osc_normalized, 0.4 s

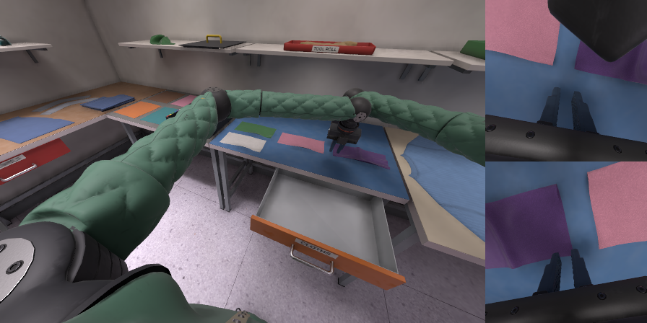R 1003 -130 801, -1 -5 -100, 2 100 -5, 18. L 856 -109 826, 21 -1 -98, -2 -100 0, 20. Base. Camera 143 33 1272, 69 31 -66, 41 -91 -1

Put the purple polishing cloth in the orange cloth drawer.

[0.001, 0.008, -0.009, 0.000, 0.000, 0.000, 0.68, -0.001, 0.003, 0.000, 0.000, 0.000, 0.000, 0.64, 0.000, 0.000, 0.000]
